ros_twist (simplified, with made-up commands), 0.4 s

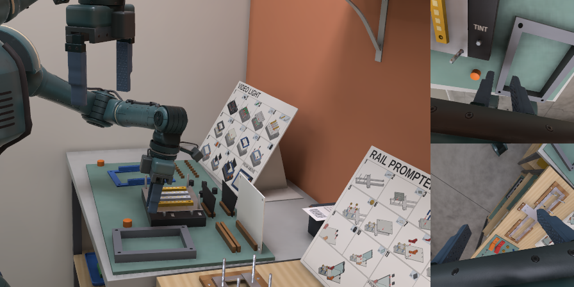R 333 -270 444, 0 0 -100, 43 90 0, 110. L 395 180 85, -19 -3 -98, 15 -99 0, 28. Base. Camera 431 -1147 620, 8 96 -28, 100 -7 4

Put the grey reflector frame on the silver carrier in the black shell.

right_twist: {linear: {x: 0.000, y: 0.000, z: 0.000}, angular: {x: 0.00, y: 0.00, z: 0.00}}
right_gripper: {position: 0.110}
left_twist: {linear: {x: -0.006, y: -0.013, z: -0.029}, angular: {x: 0.00, y: 0.03, z: 0.00}}
left_gripper: {position: 0.028}
cmd_vel: {linear: {x: 0.000, y: 0.000}, angular: {z: 0.000}}
